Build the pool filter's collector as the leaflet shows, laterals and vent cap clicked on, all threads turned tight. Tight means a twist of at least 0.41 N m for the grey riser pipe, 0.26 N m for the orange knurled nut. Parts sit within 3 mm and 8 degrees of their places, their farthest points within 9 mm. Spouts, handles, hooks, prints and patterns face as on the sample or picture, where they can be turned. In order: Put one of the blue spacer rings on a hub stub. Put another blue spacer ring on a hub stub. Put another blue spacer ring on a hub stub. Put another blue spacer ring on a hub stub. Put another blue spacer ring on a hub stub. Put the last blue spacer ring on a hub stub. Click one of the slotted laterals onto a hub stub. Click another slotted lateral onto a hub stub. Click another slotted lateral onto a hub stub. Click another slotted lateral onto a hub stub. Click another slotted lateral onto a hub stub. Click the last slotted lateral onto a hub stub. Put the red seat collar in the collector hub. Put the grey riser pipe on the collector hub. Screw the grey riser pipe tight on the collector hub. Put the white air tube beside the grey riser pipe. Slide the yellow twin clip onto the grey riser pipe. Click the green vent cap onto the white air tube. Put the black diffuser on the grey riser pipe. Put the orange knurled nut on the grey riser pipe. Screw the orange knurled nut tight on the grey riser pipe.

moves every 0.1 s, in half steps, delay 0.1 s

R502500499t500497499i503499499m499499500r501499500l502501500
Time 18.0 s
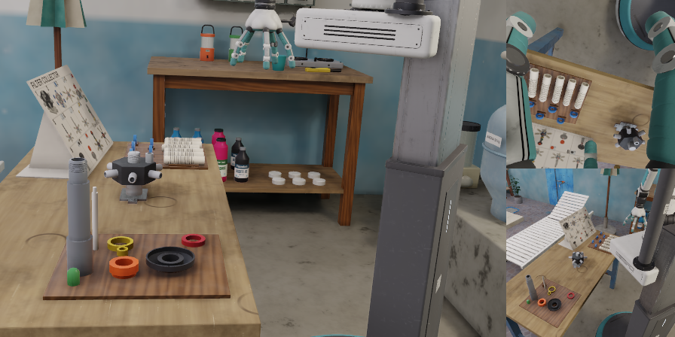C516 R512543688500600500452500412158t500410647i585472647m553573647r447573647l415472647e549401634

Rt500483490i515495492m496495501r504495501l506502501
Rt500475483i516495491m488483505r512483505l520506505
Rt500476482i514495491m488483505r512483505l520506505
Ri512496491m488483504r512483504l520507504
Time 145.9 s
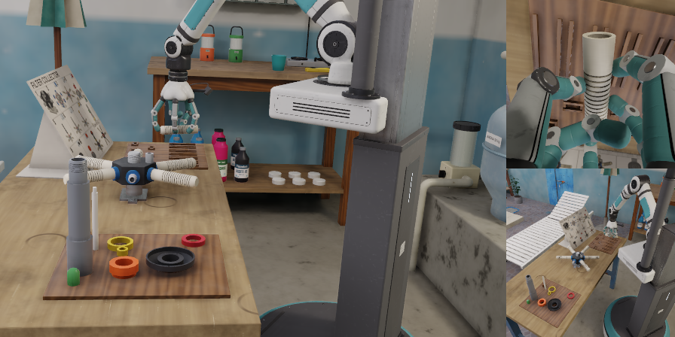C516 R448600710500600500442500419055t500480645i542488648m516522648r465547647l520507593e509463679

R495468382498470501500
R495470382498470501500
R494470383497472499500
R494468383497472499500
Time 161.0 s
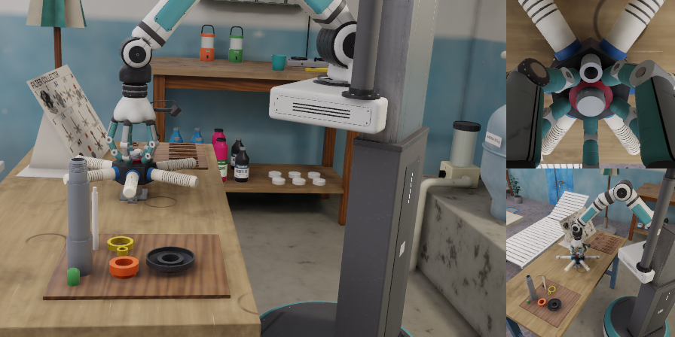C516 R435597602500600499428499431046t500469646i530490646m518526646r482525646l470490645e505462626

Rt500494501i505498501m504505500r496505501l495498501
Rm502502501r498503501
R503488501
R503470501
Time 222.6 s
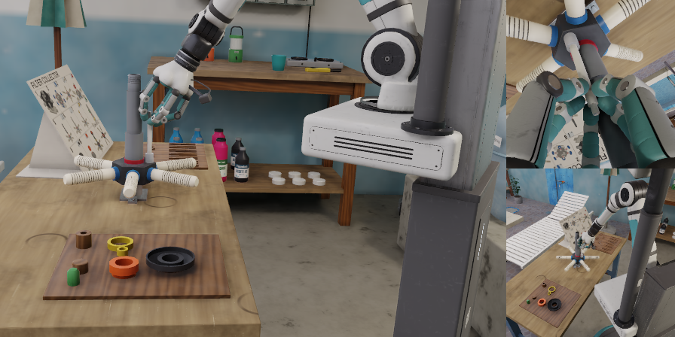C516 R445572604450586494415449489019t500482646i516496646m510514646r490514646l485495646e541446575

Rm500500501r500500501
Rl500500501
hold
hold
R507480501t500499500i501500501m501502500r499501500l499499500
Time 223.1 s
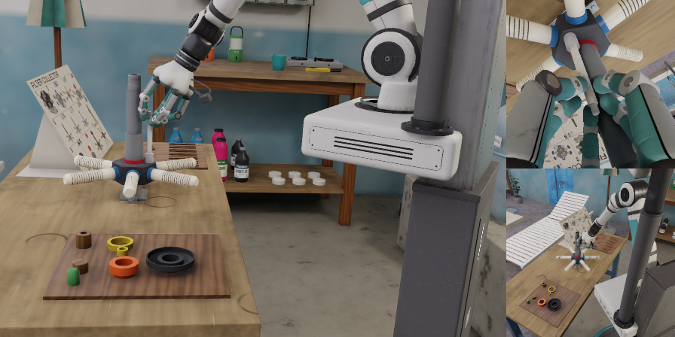C516 R445572604449586494415449489022t500481647i518494646m511515647r489516647l482494647e541446575

R516460500t500495500i504499501m503505500r497504500l495498500
R525442491498504496500t500492500i508498501m505507500r495506500l492497500
R533442477495510491500t500490500i510497500m506508500r494508500l490497500
R550478450493516488500t500489500i511496500m507509500r493509500l489496500
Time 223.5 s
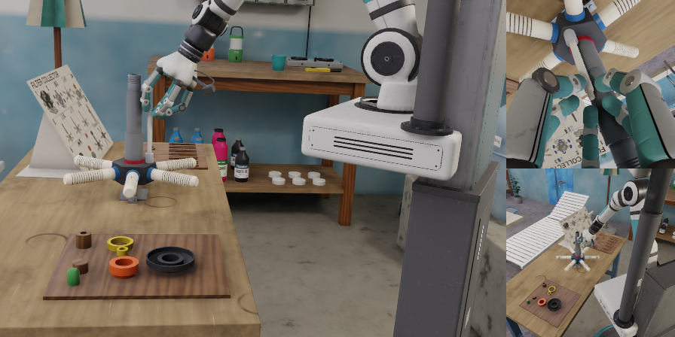C516 R448565603450586494414450491030t500477647i521493647m514519647r487518647l478493647e547442572

R566522425491518484500t500489500i512496500m507510500r493510500l488496500
R574544414491518484500t500489499i512496500m507510500r493510500l488496500
R576546413493518483500
R575546416494520485500
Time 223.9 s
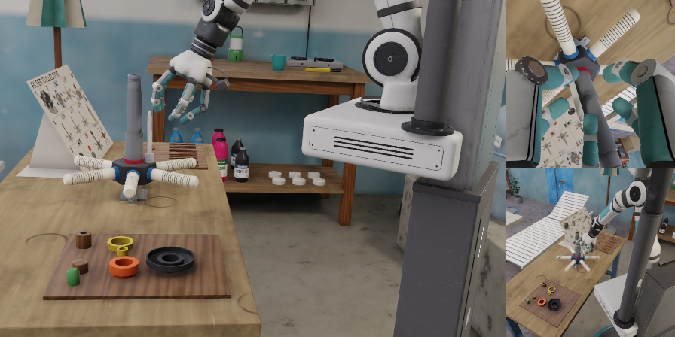C516 R461567589459591495409459504057t500463647i534489647m521529647r479529647l466489647e555439565

R572548415494520485500t500498500
R566550412493520483500
R553552410493520483500
R522552411494520485500
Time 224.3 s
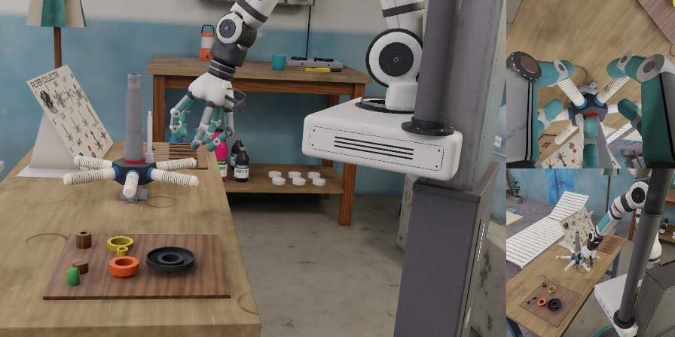C516 R476578570469595497407470519066t500459646i539487647m524533647r476533647l461487647e557438560

R491550412496522484500
R461548414496522484500
R437548418496522484500
R425548420497522486500
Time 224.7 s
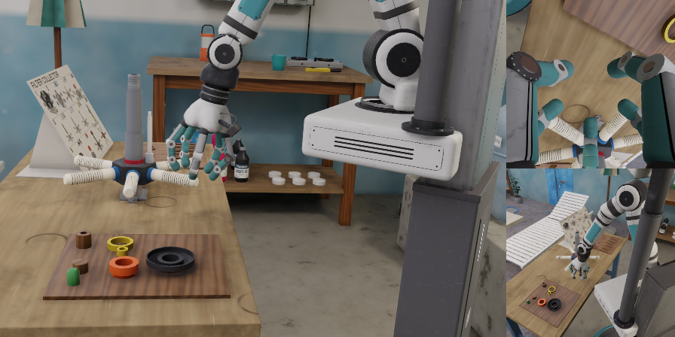C516 R476589550480598498408482534066t500459646i539487647m524533647r476533647l461487647e543442554

R421548422497520486500
R422546424498520488500
R423544426498520488500
R433538434499516489500
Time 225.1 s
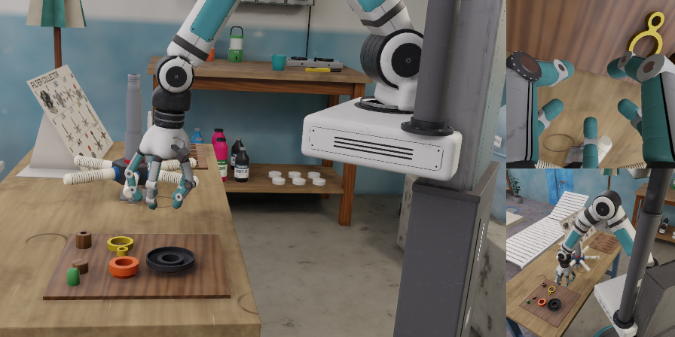C516 R459600533491600500413493549066t500459646i539487647m524533647r476533647l461487647e523455545

R444530444500514491500
R460522460499510494500
R474514473499506498500
R488506486500504500500
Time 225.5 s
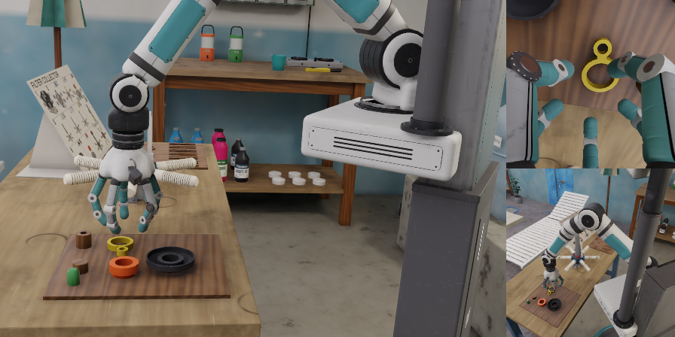C516 R446608520500600500418499558066t500459646i539487647m524533647r476533647l461487647e511468538

R497500495
hold
hold
Rt500502500i498501500m509512500r501498500l503501500
Rm512516502
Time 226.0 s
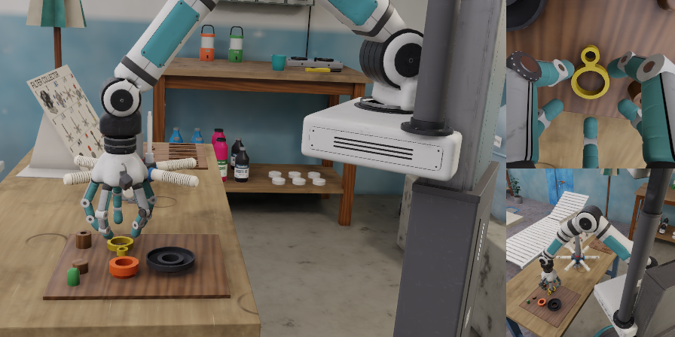C516 R444609518500600500420500559066t500459646i539487647m524533647r476533647l461487647e510470537

Ri498501500m512516501l502501500
Rm512516499
Rm512516498
Rm512516497
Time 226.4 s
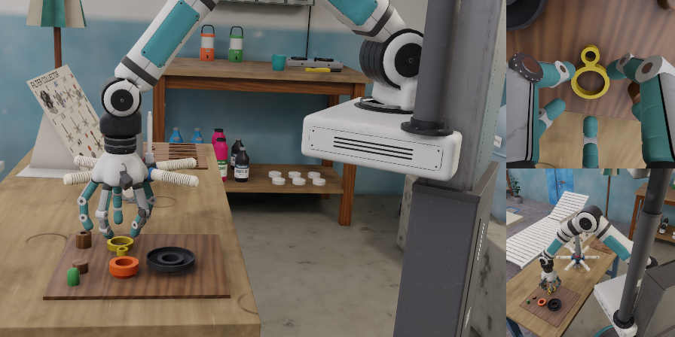C516 R444609518500600500420500559078t500461646i537488647m537550648r477531647l463488647e510470537

Rm512516495
Rm511516494
Rm511516493
Rm510514493
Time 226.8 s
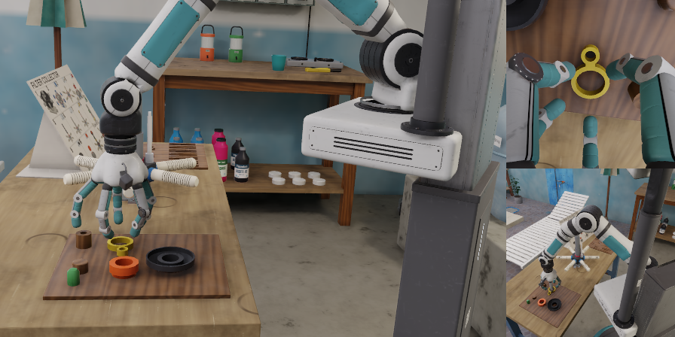C516 R444609518500600500419500559094t500461646i537488647m551570643r477531647l463488647e510470537

Rm508511494
Rm506509495
R503500501m505507496
R503516501m504506496
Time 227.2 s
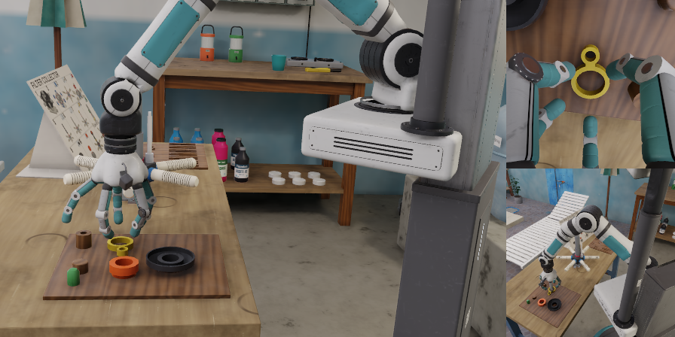C516 R444609518500600500419500559106t500461646i537488647m562585636r477531647l463488647e510470537

R501530502m504506496
R501534502m504505496
R501530502498500501500m504505496
R503516501
